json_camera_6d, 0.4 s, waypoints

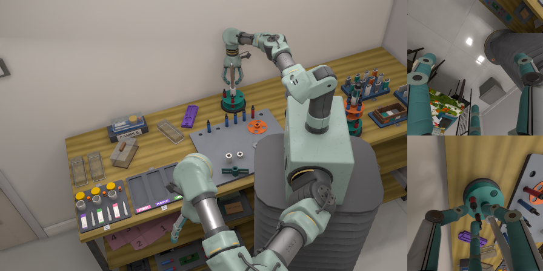R 146 -276 2032, 6 77 63, -8 63 -77, 29, tips 0 -22 146, 19 11 146, -20 11 146. L -3 246 1096, 8 68 73, 11 -73 67, 142, tips 0 82 147, 71 -41 147, -71 -41 147. Base. Camera 1429, -8 -68 -73
{"right": {"position": [0.146, -0.276, 2.032], "rotation": [0.995, 0.004, -0.095, -0.076, 0.635, -0.769], "gripper": 0.029, "thumb": [0.000, -0.022, 0.146], "index": [0.019, 0.011, 0.146], "middle": [-0.020, 0.011, 0.146]}, "left": {"position": [-0.003, 0.246, 1.096], "rotation": [-0.991, -0.022, 0.134, 0.107, -0.733, 0.672], "gripper": 0.142, "thumb": [0.000, 0.082, 0.147], "index": [0.071, -0.041, 0.147], "middle": [-0.071, -0.041, 0.147]}, "base": [0.000, 0.000, 0.000]}

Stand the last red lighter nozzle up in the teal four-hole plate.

{"right": {"position": [0.145, -0.277, 2.032], "rotation": [0.995, 0.005, -0.096, -0.077, 0.633, -0.770], "gripper": 0.029, "thumb": [0.000, -0.022, 0.146], "index": [0.020, 0.011, 0.147], "middle": [-0.020, 0.011, 0.146]}, "left": {"position": [-0.004, 0.246, 1.096], "rotation": [-0.991, -0.022, 0.133, 0.106, -0.733, 0.672], "gripper": 0.142, "thumb": [0.000, 0.082, 0.147], "index": [0.071, -0.041, 0.147], "middle": [-0.071, -0.041, 0.147]}, "base": [0.000, 0.000, 0.000]}
